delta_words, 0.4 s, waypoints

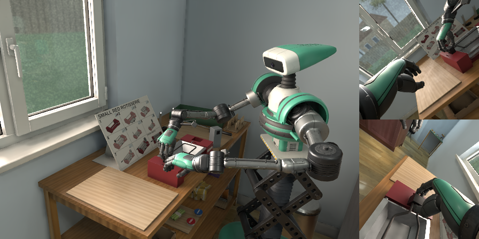R -23 668 1187, -2 100 -7, -53 -7 -84, 21, tips 15 27 124, 24 63 126, 6 64 125, -10 43 56, -22 42 51. L 23 588 920, -31 90 29, 69 43 -58, 26, tips 15 -39 125, 21 -80 126, 4 -80 125, -12 -81 122, -28 -83 109. Base. Camera 789, 2 37 93, 100 -5 0

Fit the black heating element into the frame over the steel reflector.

R down 4 tipaway 0 close 15t502518495i498490497m500495498r500500500l501500501 L right 0 open 1t500500500i501499500m500500500r500501500l500501501 B500500500
